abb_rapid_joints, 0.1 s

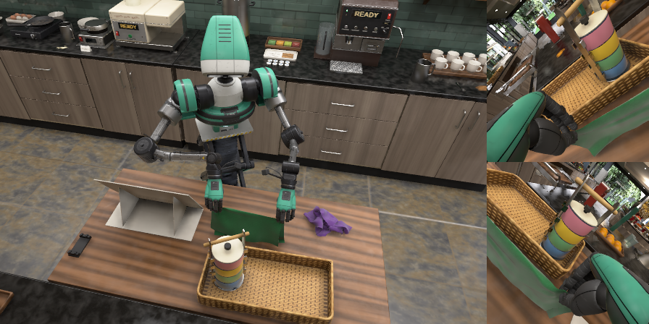R joints 57 49 -61 116 26 -87 74, 525 -179 953, 11 -2 -99, 95 -29 11, 0, tips 14 39 125, 20 52 126, 4 50 126, -13 47 122, -28 49 110. L joints 56 13 -37 72 37 -65 1, 660 50 959, 11 -5 -99, -86 49 -12, 0, tips 16 -38 125, 22 -52 126, 5 -51 126, -13 -47 121, -27 -49 109. Torso joints 292. Base. Camera 1467 -390 2103, -70 24 -67, 31 95 1
T_ROB_R: MoveAbsJ [56.6,48.7,-60.8,115.8,26.2,-86.8,73.6], vmax, fine, tool0;
T_ROB_R: g_MoveTo 0.0;
T_ROB_R: Set_thumb [13.8,38.5,124.9];
T_ROB_R: Set_index [19.7,52.1,126.1];
T_ROB_R: Set_middle [3.5,50.0,126.4];
T_ROB_R: Set_ring [-12.7,47.0,121.7];
T_ROB_R: Set_little [-28.0,49.2,109.6];
T_ROB_L: MoveAbsJ [56.2,13.3,-36.7,72.1,37.0,-65.4,1.1], vmax, fine, tool0;
T_ROB_L: g_MoveTo 0.0;
T_ROB_L: Set_thumb [15.5,-37.9,124.6];
T_ROB_L: Set_index [22.4,-51.9,125.8];
T_ROB_L: Set_middle [4.5,-50.7,125.5];
T_ROB_L: Set_ring [-12.8,-46.9,121.4];
T_ROB_L: Set_little [-27.3,-48.8,109.3];
Set_torso [292.0];
Set_base [0.0,0.0,0.0];

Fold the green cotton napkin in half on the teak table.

T_ROB_R: MoveAbsJ [54.0,48.3,-62.7,119.8,24.1,-89.4,77.2], vmax, fine, tool0;
T_ROB_R: Set_thumb [17.5,62.0,115.1];
T_ROB_R: Set_index [19.5,37.4,119.9];
T_ROB_R: Set_middle [4.4,42.5,122.7];
T_ROB_R: Set_ring [-12.7,47.2,121.7];
T_ROB_R: Set_little [-27.7,49.6,109.6];
T_ROB_L: MoveAbsJ [50.4,17.8,-36.3,80.6,36.7,-67.1,2.8], vmax, fine, tool0;
T_ROB_L: Set_thumb [17.7,-59.3,116.0];
T_ROB_L: Set_index [20.2,-39.9,120.7];
T_ROB_L: Set_middle [4.8,-45.2,123.1];
T_ROB_L: Set_ring [-12.8,-46.8,121.4];
T_ROB_L: Set_little [-27.5,-49.5,109.2];
